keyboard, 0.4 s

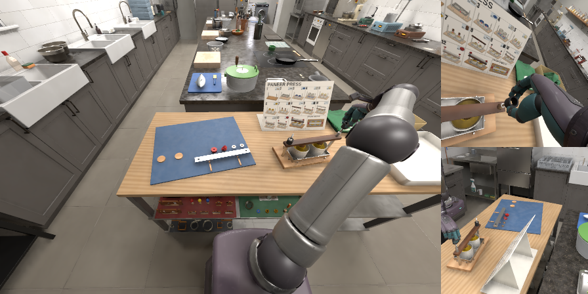R 607 451 557, -1 100 2, 37 -1 93, 20, tips 14 28 124, 24 62 126, 6 63 125, -10 43 56, -22 42 51. Base. Head 0 48. Camera 1511, 0 74 67, 100 0 0

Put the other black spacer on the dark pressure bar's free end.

> f34 x15 thumb 1 -1 0 index 0 1 0 middle 1 2 1
